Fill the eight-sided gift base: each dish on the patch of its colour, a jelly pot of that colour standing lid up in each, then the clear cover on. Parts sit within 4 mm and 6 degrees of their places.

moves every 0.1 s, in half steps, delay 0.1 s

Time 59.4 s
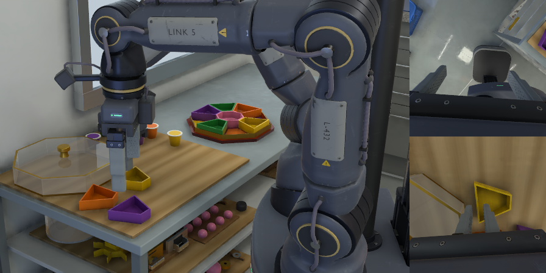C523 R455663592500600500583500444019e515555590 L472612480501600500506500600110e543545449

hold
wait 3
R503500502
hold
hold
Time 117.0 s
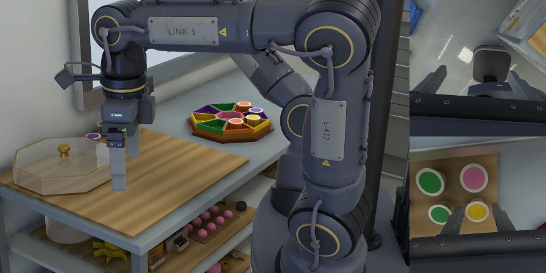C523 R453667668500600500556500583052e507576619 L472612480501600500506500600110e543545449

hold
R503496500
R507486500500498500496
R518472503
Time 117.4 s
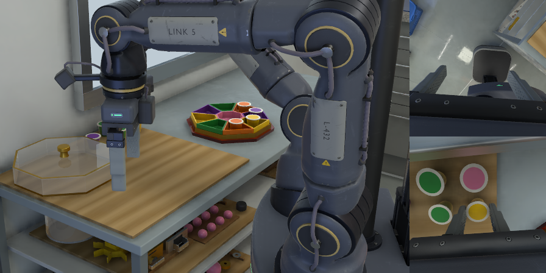C523 R453666668500600500556500583040e507576619 L472612480501600500506500600110e543545449

R543456510e526468492
R568448519500498500500
R592462528500496500500
R613482534500496500500
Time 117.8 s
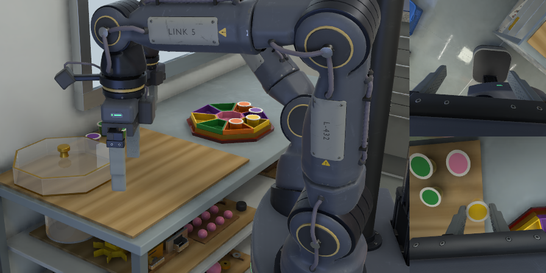C523 R464657671500600500555500584040e513570619 L472612480501600500506500600110e543545449

R617494534500494500500
R613498534
R605500530501496498500
R593502526500496500500
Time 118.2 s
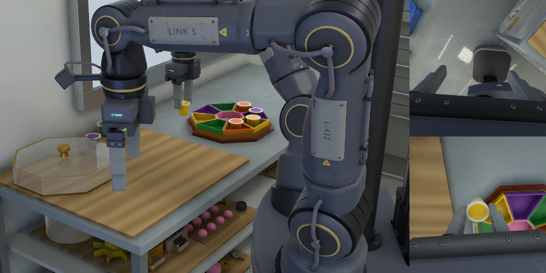C523 R489657679500600500552500585040e526562621 L472612480501600500506500600110e543545449

R562512517
R536524510
R516526502
R506522499501498498500
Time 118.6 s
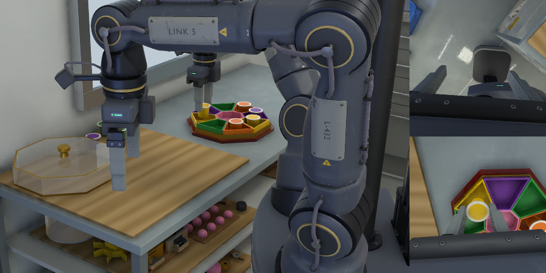C523 R501660683499600500551500586040e531561623 L472612480501600500506500600110e543545449

hold
R501500498
hold
hold
R501502498
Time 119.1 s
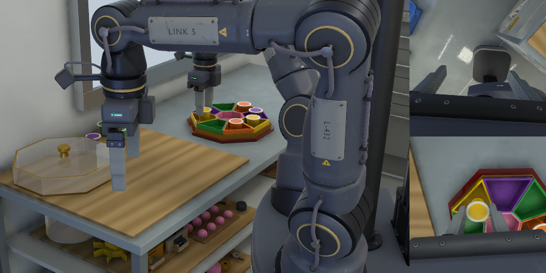C523 R501663683500600500550500587040e531562623 L472612480501600500506500600110e543545449

R501508498
R503510500
R503508500500500500510
R502504497500500500508
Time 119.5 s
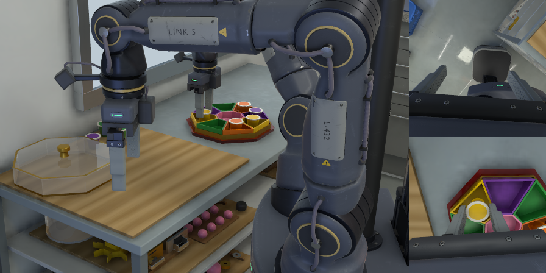C523 R501665683500600500550500587040e530563624 L472612480501600500506500600110e543545449

hold
hold
R501494498500500500504
R501482498
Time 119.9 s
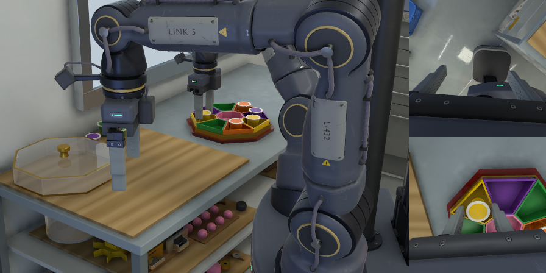C523 R501665683500600500550500587048e530563624 L472612480501600500506500600110e543545449

R494468495
R472462484
R445468470500502500500
R414482454500504500500
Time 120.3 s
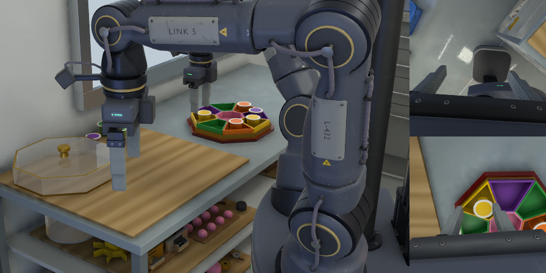C523 R496659681500600500550500587052e530561622 L472612480501600500506500600110e543545449

R390492443500504500500
R382498437500504500500
R376498435500506500500
R377498436
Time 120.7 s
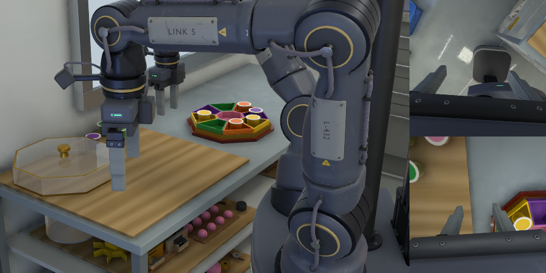C523 R472658668501600500553500585052e522563618 L472612480501600500506500600110e543545449

R385498440500504503500
R403500449500504503500
R425504460
R455512476
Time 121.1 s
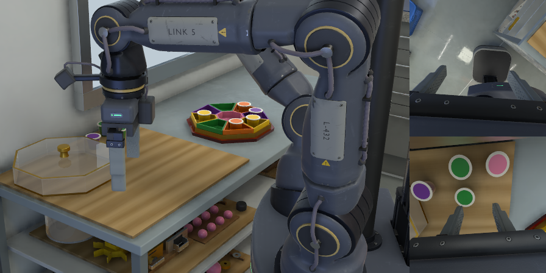C523 R449658656500600500556500583052e509570613 L472612480501600500506500600110e543545449

R484516491
R497510498
R501504498500502500500
hold
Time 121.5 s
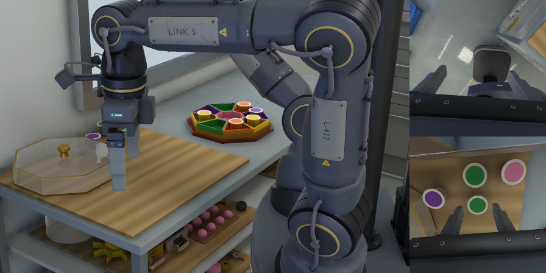C523 R444660654500600500556500583052e504573612 L472612480501600500506500600110e543545449

R503498500
hold
R503502500
R503510500
R503518500
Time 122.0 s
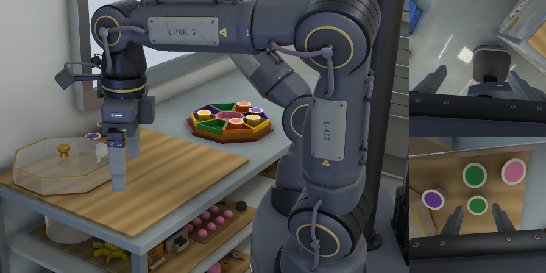C523 R444661654500600500556500583052e504573612 L472612480501600500506500600110e543545449

R503524500
R501520498
R501512498500500500485
hold
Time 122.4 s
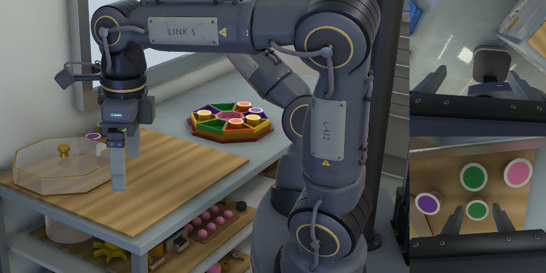C523 R444666654500600500556500583052e503575613 L472612480501600500506500600110e543545449

hold
R501498498
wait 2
R503496500500500500496
R506484502
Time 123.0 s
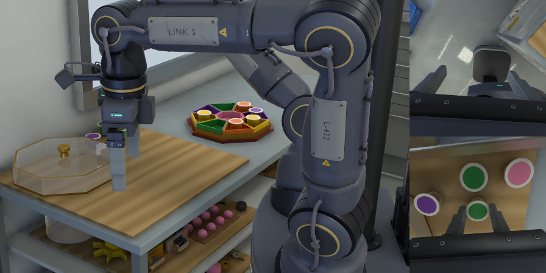C523 R444666654500600500556500583040e503575613 L472612480501600500506500600110e543545449

R512466507
R536444522502498501500
R562432540
R591448559499498502500
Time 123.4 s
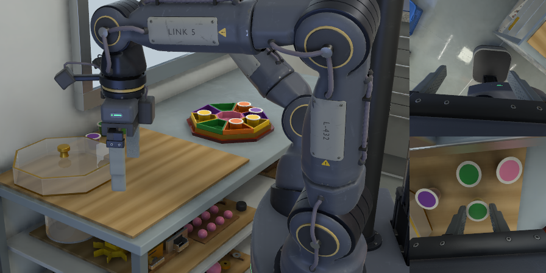C523 R448660657500600501556499583040e506572613 L472612480501600500506500600110e543545449

R605474573498496499500
R610492577
R613498579500498500500e542490524
R614498578500496500500
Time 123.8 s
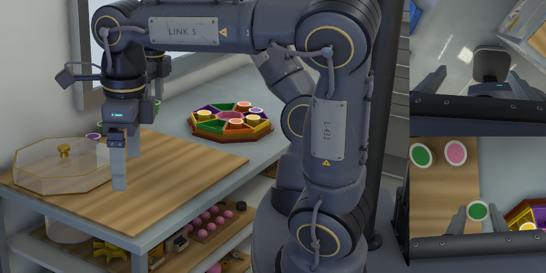C523 R469653672500600500554500584040e519565619 L472612480501600500506500600110e543545449

R613498576
R613498576500498500500
R613498579502498501500
R607500574502496501500
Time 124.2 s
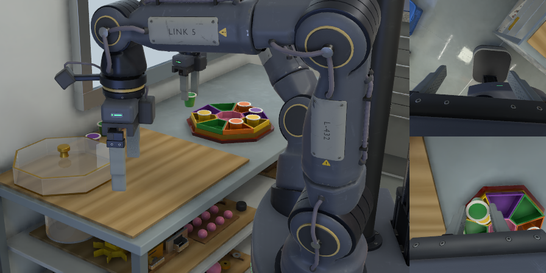C523 R493653689500600499552500585040e527565625 L472612480501600500506500600110e543545449

R594508565
R570526546
R545544527
R521540511
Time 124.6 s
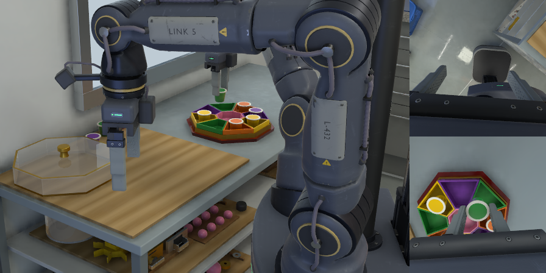C523 R513656704499600500551501586040e533570633 L472612481501600500506500600110e543545449

R507526500
R501510498
R501502498500498500500
hold
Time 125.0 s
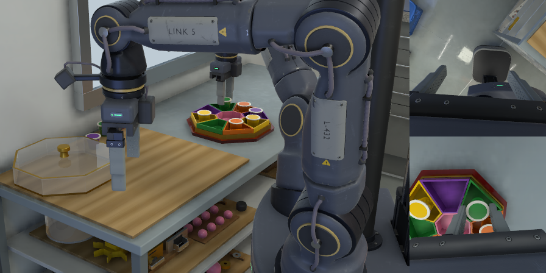C523 R516663705500600500551500586040e533573635 L472612480501600500506500600110e543545449

R501498498500500500500
hold
R502502497
R502506497
R502508497
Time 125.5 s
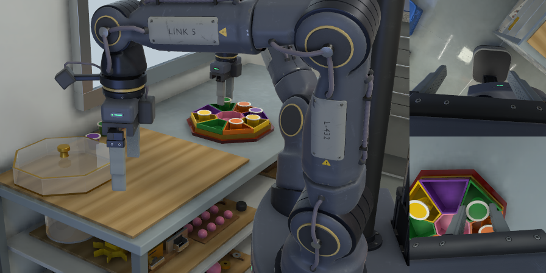C523 R516663705500600500550500587040e533573636 L472612480501600500506500600110e543545449

R502506497500500500510
R501504498500500500508
R501500498
hold
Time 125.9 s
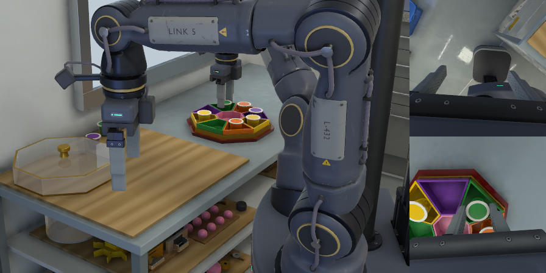C523 R516665705500600500550500587047e532574636 L472612480501600500506500600110e543545449

R501494498
R500484497500500500504
R496470495
R483458482502504501500
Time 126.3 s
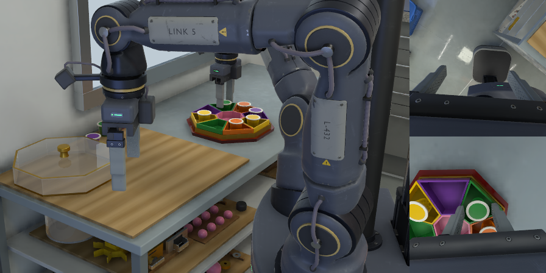C523 R516664705500600500550500587048e533573636 L472612481501600500506500600110e543545449

R463454469503508502500
R438470450504512505500
R417488434505516506500
R404496424505518506500
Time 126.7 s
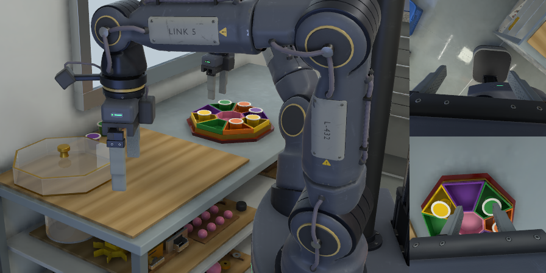C523 R508656699498600502555500584052e532567630 L472612480501600500506500600110e543545449

R401496422505520506500
R401496422505520506500
R403498423505520506500
R400498421505520506500
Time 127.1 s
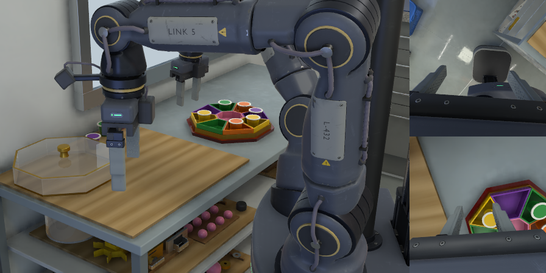C523 R486656682494600506567499575052e527561620 L472612480501600500506500600110e543545449

R398498419507520508500
R400498423507520508500
R403498423505520506500
R403498423506520505500
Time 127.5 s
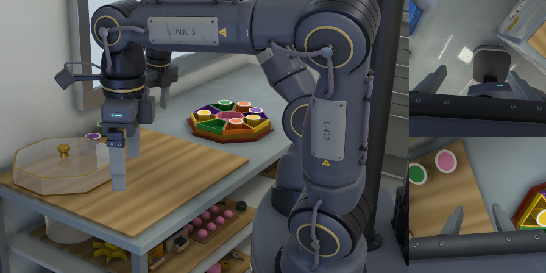C523 R464656665490599512577500564052e519560611 L472612480501600500506500600110e543545449

R400498421508520506500
R405498427508518506500
R409498431506518505500
R427500441505514504500
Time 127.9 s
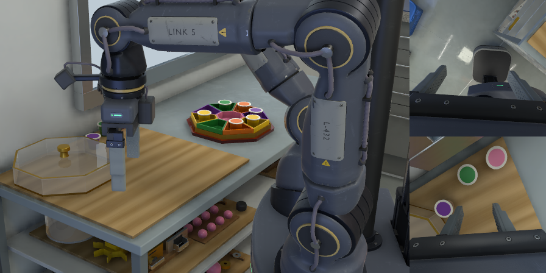C523 R442656649489598519586500551052e508563600 L472612480501600500506500600110e543545449

R450504460505510504500
R473510477503506502500
R490516490
hold
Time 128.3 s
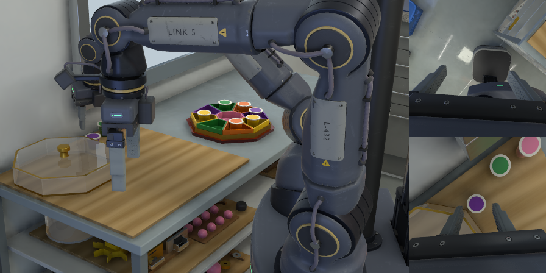C523 R429657639489597523590500544052e500568593 L472612480501600500506500600110e543545449

hold
hold
R503500500
R502502497
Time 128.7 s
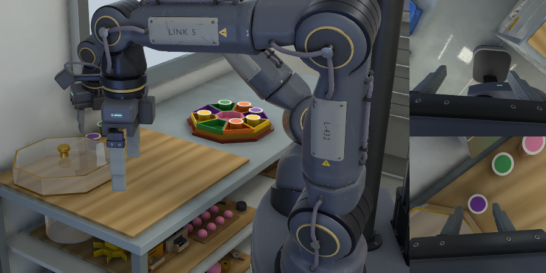C523 R429659639488597523590500544052e499568593 L472612480501600500506500600110e543545449

R502506497
R503512500
R501522506
R500530507
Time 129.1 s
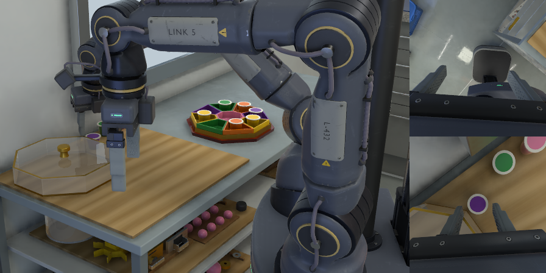C523 R429661639488597523590500544052e499569593 L472612480501600500506500600110e543545449

R498526506
R498516503500500500485
R502506501
hold
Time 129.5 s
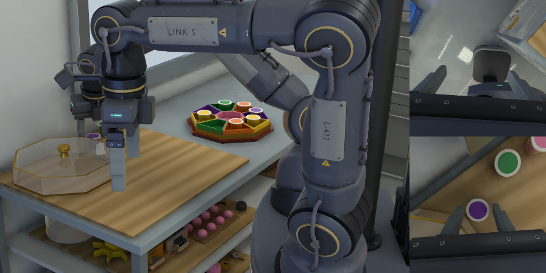C523 R428666640489597523590500544052e496572594 L472612480501600500506500600110e543545449

hold
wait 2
R503496500500500500495
R504486501e500496493
R511470506
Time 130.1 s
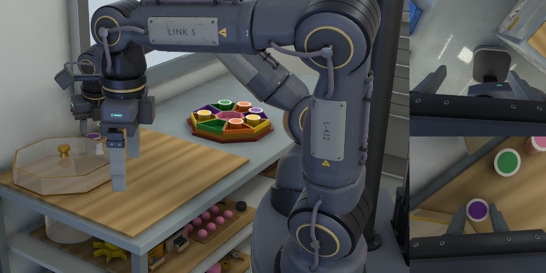C523 R429666640489597523590500544040e496572594 L472612480501600500506500600110e543545449

R531446522
R556432543
R579448558500498500500
R596474571500496500500
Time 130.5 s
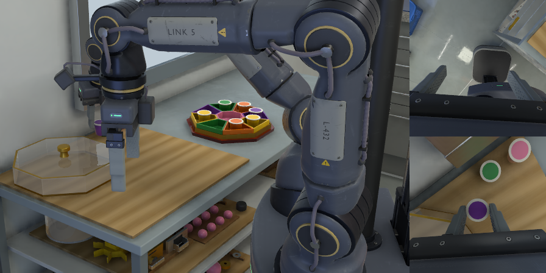C523 R435656645488597523590500544040e503565595 L472612480501600500506500600110e543545449

R603490579
R608496580500498500500
R606498579
R606498579500498500500
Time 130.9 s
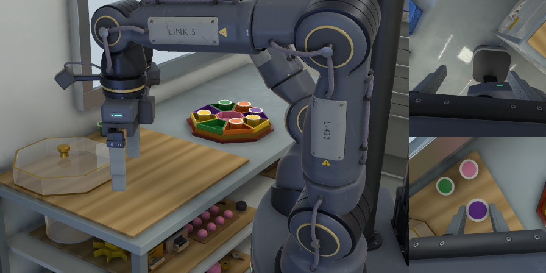C523 R457653662488597523589500546040e516558604 L472612480501600500506500600110e543545449

R606498579501496498500
R606498579
R606498576500498500500
R606498579500498500500
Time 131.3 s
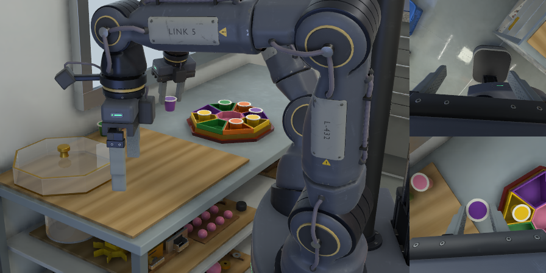C523 R479653679488597523588500548040e527556612 L472612480501600500506500600110e543545449

R595502570500498500500
R577510557500498500500
R554528539
R527544518
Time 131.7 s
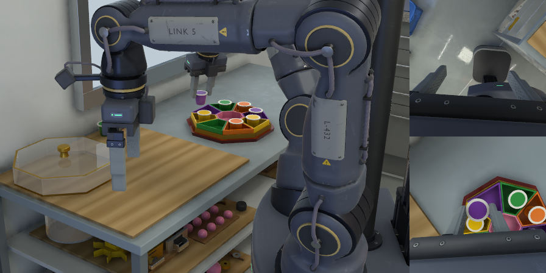C523 R500654695487597522587500550040e534558619 L472612480501600500506500600110e543545449

R512538507
R506524499
R502510497
hold
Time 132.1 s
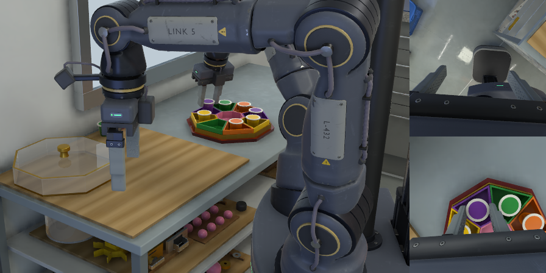C523 R503661698487597522587500550040e533561623 L472612481501600500506500600110e543545449

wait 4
R500496497
hold
R501498498
hold
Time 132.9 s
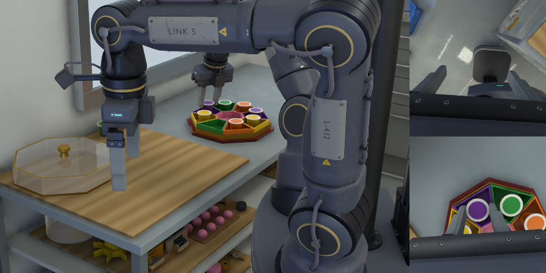C523 R503662697487597523587500550040e532561623 L472612480501600500506500600110e543545449

hold
R502502497
R502506497
R504508498
R504508498500500500510
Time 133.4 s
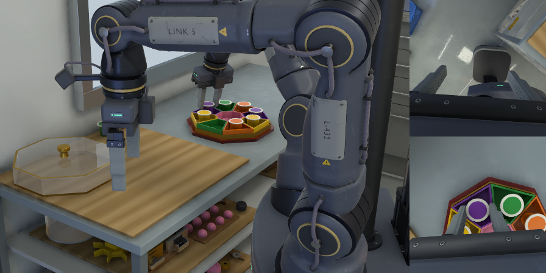C523 R503664697487597523587500550040e532562624 L472612480501600500506500600110e543545449

R502504497500500500508
hold
hold
hold
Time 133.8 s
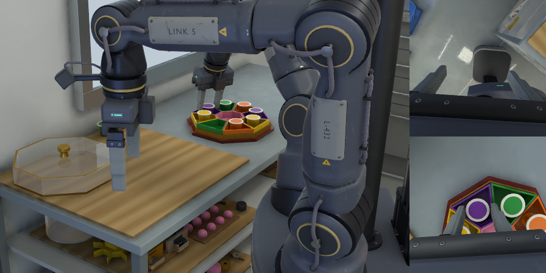C523 R504665697487597523587500550049e532562624 L472612480501600500506500600110e543545449

hold
R501496498500500500504
R501486498
R498474496502500501500
R482466491503498502500
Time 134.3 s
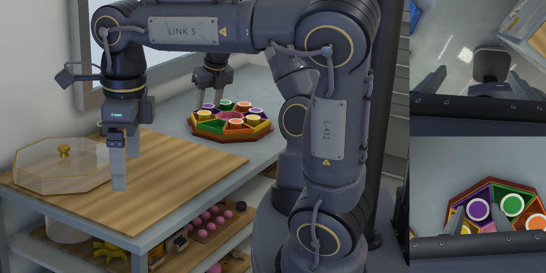C523 R503663697487597523587500550048e532562624 L472612481501600500506500600110e543545449

R461468482503494502500
R431478472505490504500
R407492464508488503500
R393498459508486503500
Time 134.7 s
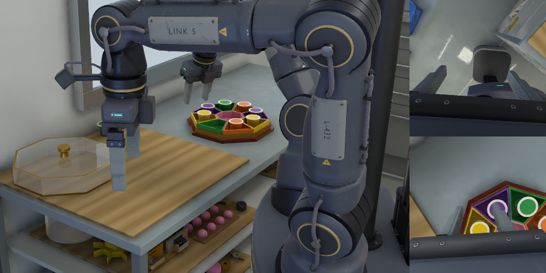C523 R492658693484596525584500554052e532559620 L472612480501600500506500600110e543545449

R386496455508484506500
R386496455508484506500
R382498453507484508500
R392498457507484508500
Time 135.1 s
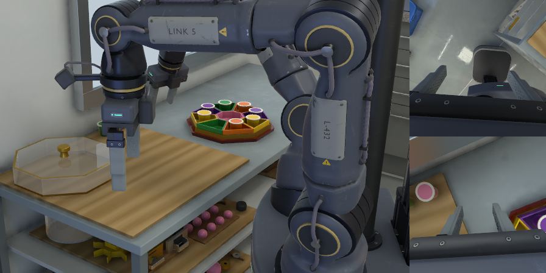C523 R466658683478593528577499564052e523561616 L472612480501600500506500600110e543545449

R396498458507484508500
R418500465505488506500
R441504475505492504500
R470510487
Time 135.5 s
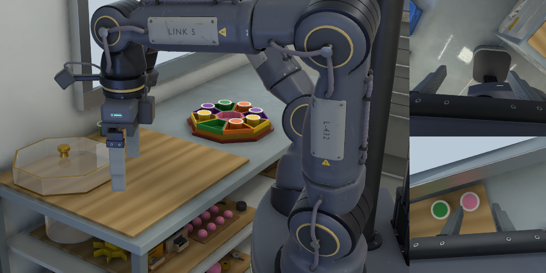C523 R446658675471591529570500571052e514564613 L472612480501600500506500600110e543545449

R489514494
hold
hold
R503498500
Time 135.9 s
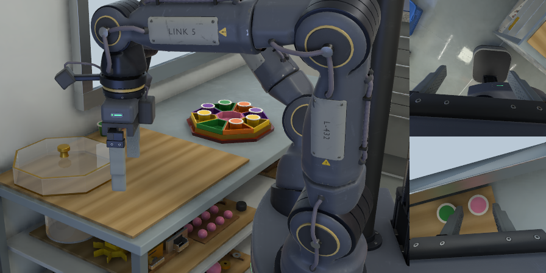C523 R443660674470591530570500572052e511567612 L472612480501600500506500600110e543545449

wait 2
R501498498
R501500498
R499504502
R496512505
R495522506
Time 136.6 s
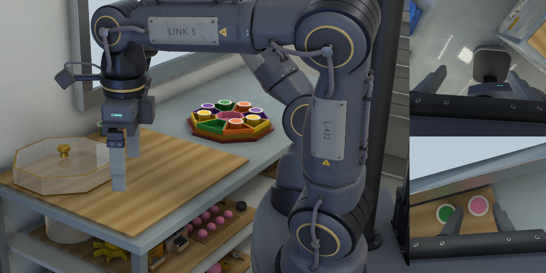C523 R442661674470591530570500572052e510567612 L472612480501600500506500600110e543545449

R497522508
R496514505
R498506503499500502485
R500502500
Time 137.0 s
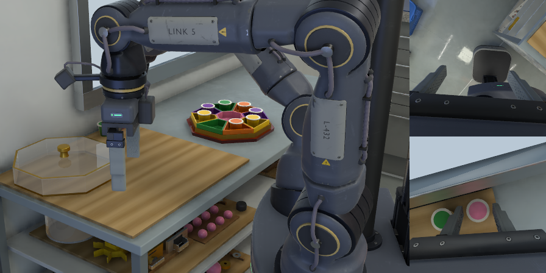C523 R441666676470591530570500572052e508570614 L472612480501600500506500600110e543545449

hold
hold
R503490500
R508478499500498500500
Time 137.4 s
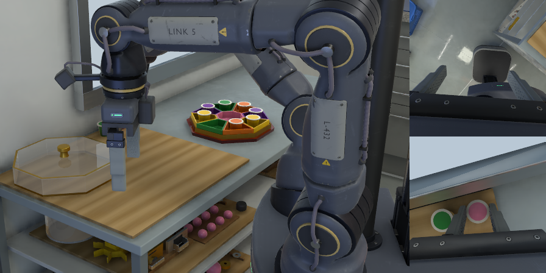C523 R441666676470591529570500572040e508571614 L472612480501600500506500600110e543545449

R528458499502496501496
R558438499502494501500
R590438501500492500500
R619458503498488499500
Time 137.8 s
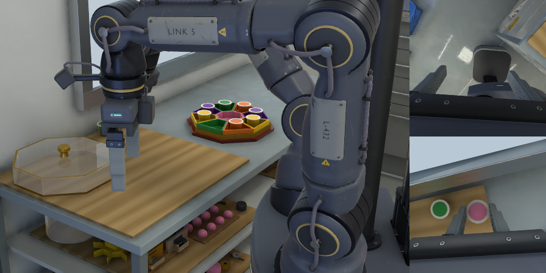C523 R450656676468590529567500574039e515564614 L472612480501600500506500600110e543545449

R632482505498486499500
R635494508500484500500
R633498511500484500500
R630498514498484499500
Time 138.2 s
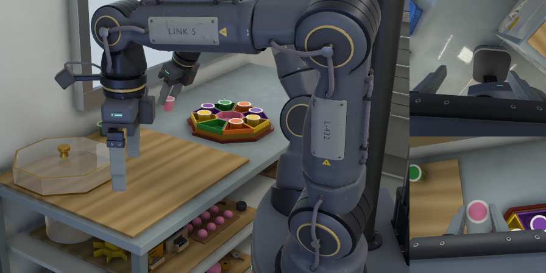C523 R478652678465590525559500581039e537554615 L472612480501600500506500600110e543545449

R625498518498484499500
R618500520500484500500
R607502521500486500500
R597506524501486498500
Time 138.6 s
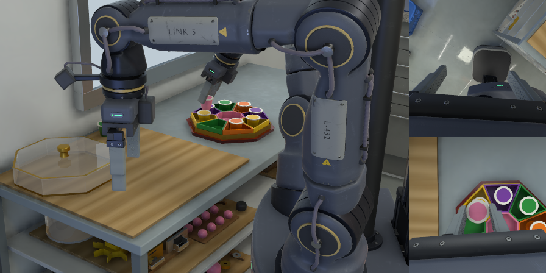C523 R505653682463590521549500587039e551551615 L472612480501600500506500600110e543545449

R575520520501488498500
R549540515500492500500
R525544507
R509532502e487512517
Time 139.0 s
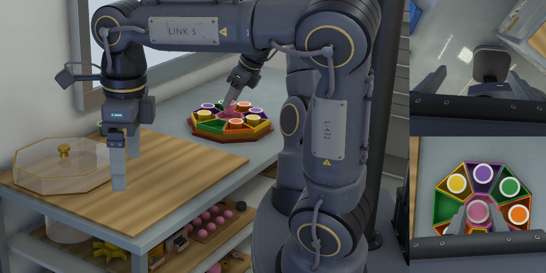C523 R518659686462591518543501590039e553553618 L472612480501600500506500600110e543545449

R504516498
hold
hold
R501498498
hold
